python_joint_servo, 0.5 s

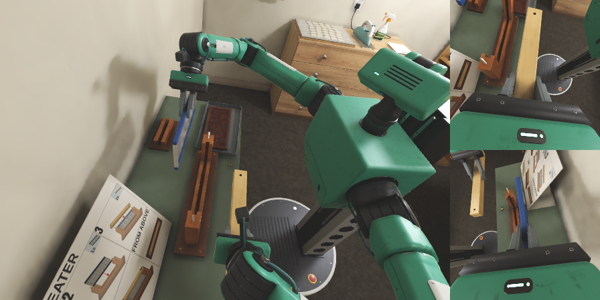R joints 100 38 -76 92 -61 70 -27, 618 -58 327, 8 69 -72, 99 -11 0, 12. L joints -45 106 54 117 -39 69 -63, 457 272 227, -7 -68 -73, -99 10 0, 40. Torso joints 525. Base. Camera 562 495 786, -11 -66 -74, -99 2 12
right.servo_j([1.751, 0.664, -1.321, 1.607, -1.067, 1.228, -0.466])
right.gripper.move(0.012)
left.servo_j([-0.782, 1.852, 0.936, 2.036, -0.682, 1.210, -1.107])
left.gripper.move(0.040)
torso.move(0.525)
base.move(0.000, 0.000, 0.000)

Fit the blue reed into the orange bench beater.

right.servo_j([1.789, 0.542, -1.369, 1.739, -1.156, 1.092, -0.235])
right.gripper.move(0.000)
left.servo_j([-0.783, 1.851, 0.936, 2.037, -0.683, 1.208, -1.108])
left.gripper.move(0.030)
torso.move(0.527)
